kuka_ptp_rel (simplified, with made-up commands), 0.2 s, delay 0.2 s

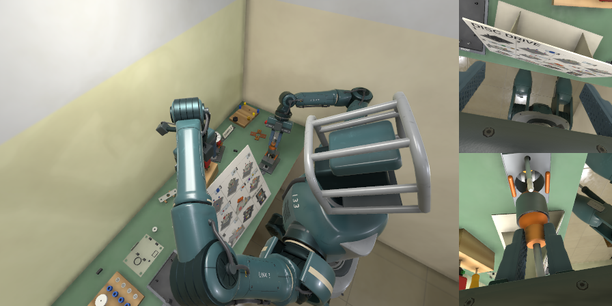R joints 107 88 -106 124 -62 77 -66, 321 -273 164, -7 49 -87, -99 -15 -1, 21. L joints 152 27 -121 88 -38 98 -131, 393 138 432, 0 0 -100, 0 -100 0, 110. Torso joints 363. Base. Camera 127 376 958, 34 -50 -80, -84 -55 -1

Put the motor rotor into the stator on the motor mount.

R: PTP_REL {A1 -2.71, A2 -0.13, A3 -1.47, A4 -0.28, A5 -1.91, A6 -3.04, A7 -1.66}
R: GRIP(0.0)
